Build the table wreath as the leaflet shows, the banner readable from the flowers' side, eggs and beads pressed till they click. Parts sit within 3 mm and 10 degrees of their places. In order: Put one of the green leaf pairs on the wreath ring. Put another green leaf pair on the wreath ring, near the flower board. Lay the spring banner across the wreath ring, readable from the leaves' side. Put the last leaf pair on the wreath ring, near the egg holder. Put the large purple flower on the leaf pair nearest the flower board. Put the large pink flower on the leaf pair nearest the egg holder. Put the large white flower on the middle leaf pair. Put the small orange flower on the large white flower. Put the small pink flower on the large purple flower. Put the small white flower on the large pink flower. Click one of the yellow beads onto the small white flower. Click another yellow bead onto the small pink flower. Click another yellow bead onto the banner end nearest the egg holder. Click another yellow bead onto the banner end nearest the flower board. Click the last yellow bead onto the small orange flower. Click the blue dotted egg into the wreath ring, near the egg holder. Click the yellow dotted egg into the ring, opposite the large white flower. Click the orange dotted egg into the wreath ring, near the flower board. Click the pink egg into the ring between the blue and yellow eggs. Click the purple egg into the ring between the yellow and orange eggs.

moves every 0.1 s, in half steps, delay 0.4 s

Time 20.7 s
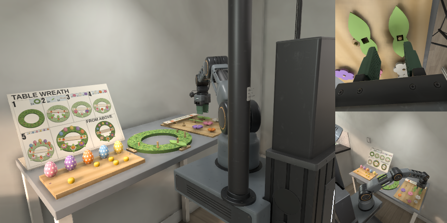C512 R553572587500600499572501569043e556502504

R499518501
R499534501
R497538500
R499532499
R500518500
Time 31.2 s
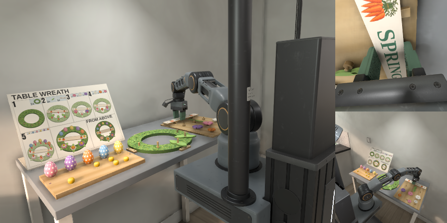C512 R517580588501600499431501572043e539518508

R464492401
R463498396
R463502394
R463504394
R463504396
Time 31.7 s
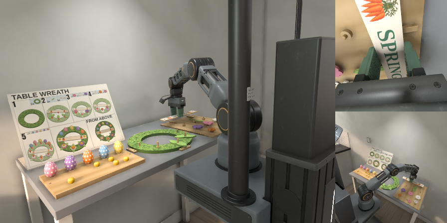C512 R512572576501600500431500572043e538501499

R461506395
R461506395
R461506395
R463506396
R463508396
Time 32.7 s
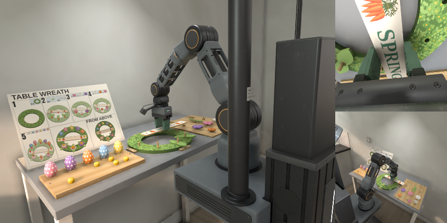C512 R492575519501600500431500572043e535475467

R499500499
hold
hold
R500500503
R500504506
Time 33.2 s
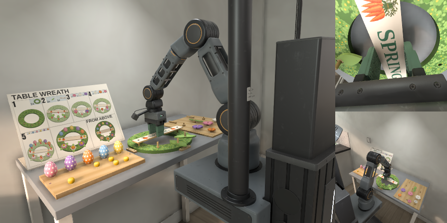C512 R486576503501600500431501572043e534472460

R502512504
R501518501
R501520501
R501526501500498500500
R501530501
hold
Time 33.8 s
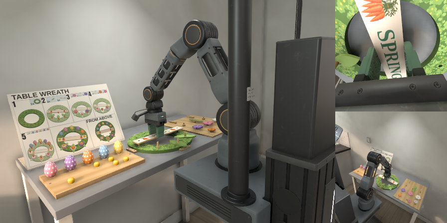C512 R486577504501600499431501572043e533473461

hold
R501522501
R501514501
hold
hold
R501512501
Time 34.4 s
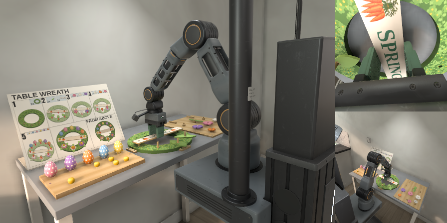C512 R486577504500600500431500572043e533473461

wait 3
R503514503501498501500
R503522503
R503530503
R503536503
R503542503
hold
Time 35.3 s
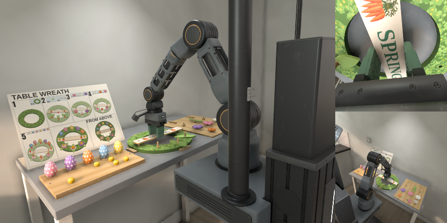C512 R486577504500600500431500572043e533473461

hold
hold
hold
R500502500500500500510
hold
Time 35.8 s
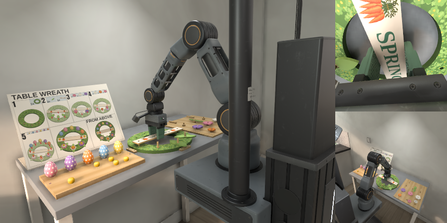C512 R487581503499600500431500572043e532474462

hold
hold
hold
hold
hold
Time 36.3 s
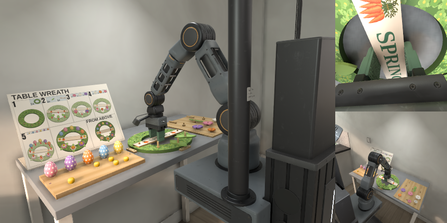C512 R487582504500600500430500572045e531474463

hold
R500480500
R503460506500502500489
R518460528500516500500
R531474554500530500500
R539486567500536500500
R542492569500538500500
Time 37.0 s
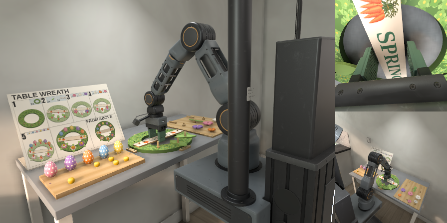C512 R486581504500600500430500572053e532474462

R543496571500538500500
R543500571500538500500
R542500569501536499500
R542500569500536497500
R542500569499538499500
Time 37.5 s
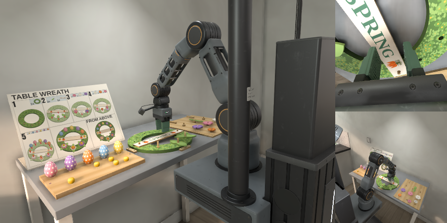C512 R495574517500600500451500587042e537473465

R542500569500538500500
R543502571500538500500
R543502571500538500500
R542502569501538499500
R542502569501536499500
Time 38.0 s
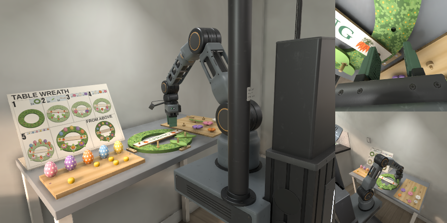C512 R506574536500600499485501599042e539477475

R540504571500536500500
R543504571500538500500
R542502569501538499500
R542502569501538499500
R542504569500538500500
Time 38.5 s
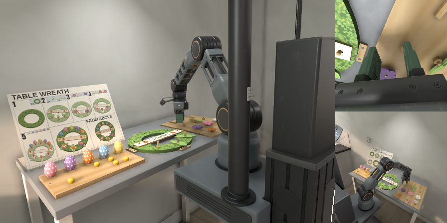C512 R518574555500600499520501598042e542484486

R542504569501536501500
R537502562503532500500
R531502551501528499500
R518502531500516500500
hold
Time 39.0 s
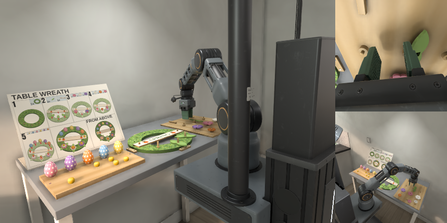C512 R529575575500600499554501584042e546496498

hold
hold
R497516497501502499500
R496530496
R496534496
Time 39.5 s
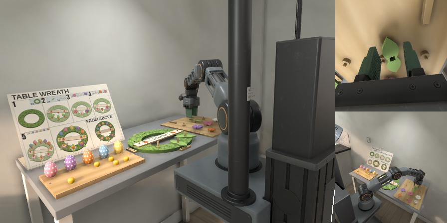C512 R536575585500600499569501572042e549506505

R499530499
R500516500
hold
hold
R500500500500500500485
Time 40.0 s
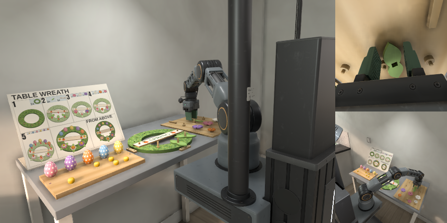C512 R535581585501600500570500572042e548506505

hold
hold
hold
hold
hold
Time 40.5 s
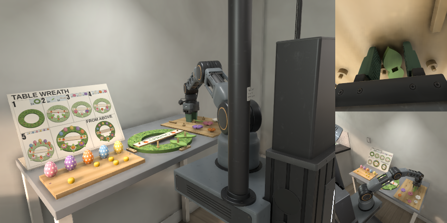C512 R535583585501600500570500572041e548507506

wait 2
R500478500
R494456500
R466452495
R435470491
R422502490
R429528491
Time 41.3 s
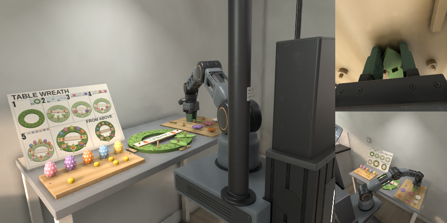C512 R535581585501600500570500572031e548506505

R456540494
R483538498500500500515
R497524500
hold
R500500500
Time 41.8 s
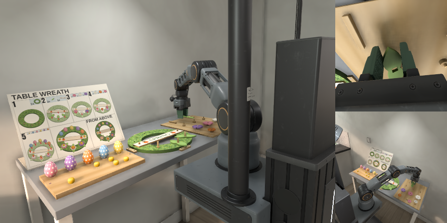C512 R520577583501600500570499572031e541507504

hold
hold
hold
hold
R514500488500504500497
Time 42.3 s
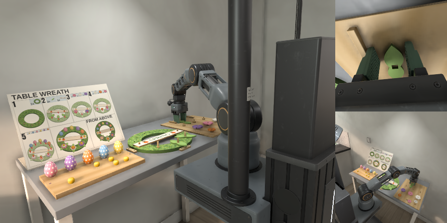C512 R517582583501600500570499572046e540509505

R526500475500506500500
R530500474500506500500
R522500479500506500500
R512500490
hold
R500500500
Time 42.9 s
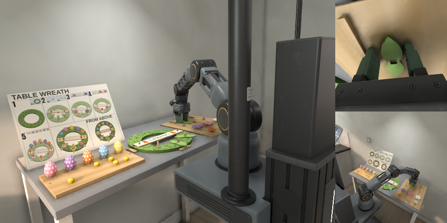C512 R521582579501600500572500570046e541505503

R500500500500500500479
hold
hold
hold
hold
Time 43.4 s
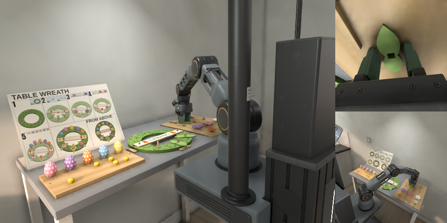C512 R523583577501600500573500568039e543502501

hold
R500478500
R498458493
R487456461500508500500
R475470427500518500500
R467480409499522499500
R466488405499522499500
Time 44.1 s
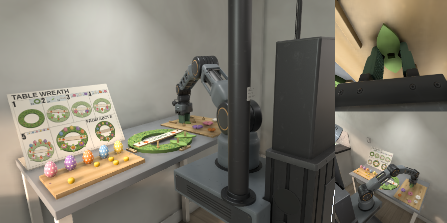C512 R523581577500600500573500568031e543501501

R466492402499520499500
R466494402499520501500
R466494402499522501500
R466496402499522499500
R466496402499522499500
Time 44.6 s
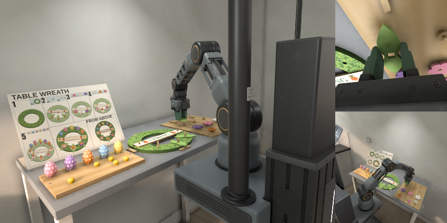C512 R517573559501600501583499556031e542486488

R466498402499522501500
R467498403499520501500
R467498403500520500500
R466500402500522500500
R466500402497522500500
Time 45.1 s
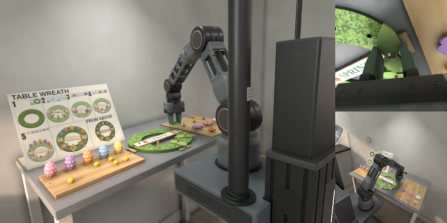C512 R508572532501600501592499539031e541475471

R464500404497522500500
R466502402500522500500
R466502402500520500500
R467502406499520501500
R472504422499518501500
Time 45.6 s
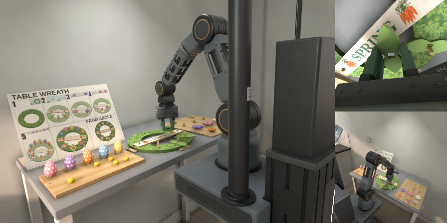C512 R499572506501600501598499519031e542469457

R480504443499512501500
R488502469497506500500
R495500490
R499500499500500500500
hold
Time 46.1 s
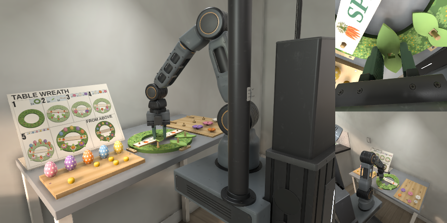C512 R491573481501600501600499500031e543467447

hold
R499504501
R497508503
R499514501
R500520500
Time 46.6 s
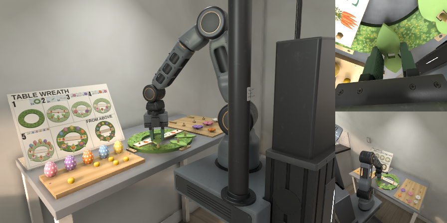C512 R489573477501600501600499498031e543467446

R500526500
R500526500500498500500
R500522500
R500518500500500500500
hold
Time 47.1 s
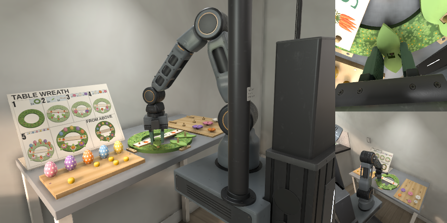C512 R489576477501600500600499498031e541467447

hold
hold
R500500500
R500500500500500500512
hold
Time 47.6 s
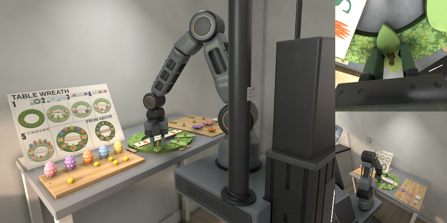C512 R489581477501600500600499498031e537469449

hold
hold
hold
hold
R500472500
R503444506500500500519
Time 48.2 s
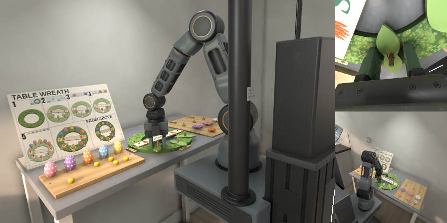C512 R489581477501600500600499498043e537469449

R524446530500496500500
R544466558500492500500
R558484576500492500500
R562492580500492500500
R562498580500490500500
R563500581501490499500
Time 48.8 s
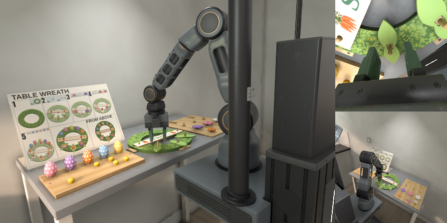C512 R491573480501600501600499499043e544467447

R563502581501492499500
R563504581501492499500
R563504581500490497500
R563504581499490499500
R563506581500492500500
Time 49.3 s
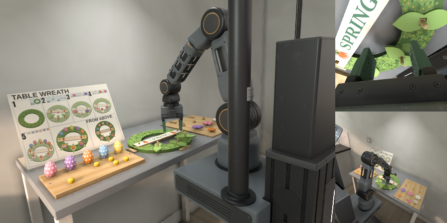C512 R509570503500600500600500509062e548467452

R563506581501492499500
R562506580501490499500
R559506577500490500500
R550506566500492500500
R537504548
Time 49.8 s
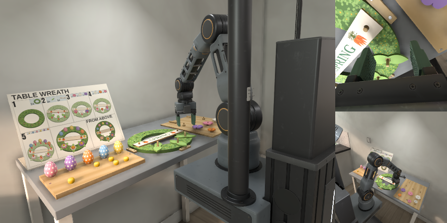C512 R524571522500600499599500516062e549469461

R521502525503498500500
hold
hold
hold
R500520500
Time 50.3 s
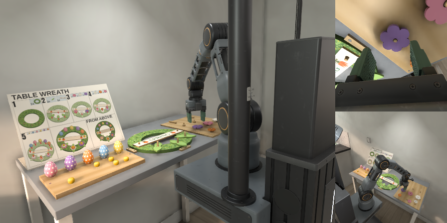C512 R538572540500600499597500523062e552474473

R499536499
R499540499
R499530499
R500518500
R500506500
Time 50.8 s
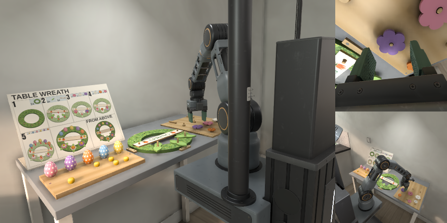C512 R539575541500600500597500523062e552475476

hold
R500500500500500500479
hold
hold
hold
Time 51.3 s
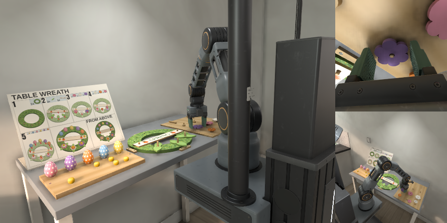C512 R538580541500600500597500523062e551476478

hold
hold
hold
hold
R500478500
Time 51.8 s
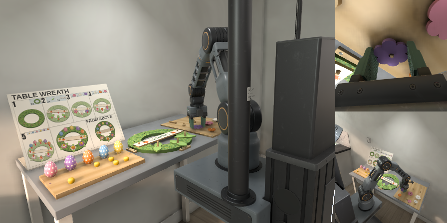C512 R538580541500600500597500523052e551476478

R497458494
R480454465
R462466432
R452480414
R449494408
R447502407
R450506410
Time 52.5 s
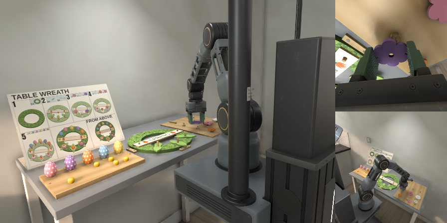C512 R536573536500600500597499523052e552473472

R459508423
R470510444
R483506471
hold
hold
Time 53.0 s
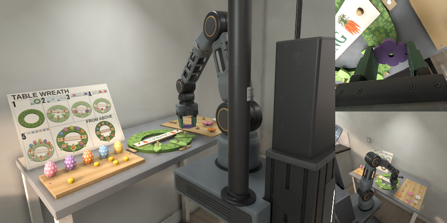C512 R522572512501600501597499524052e551467456

hold
R499506499500498500500
R498510496
R500518497500498500500
R501526499
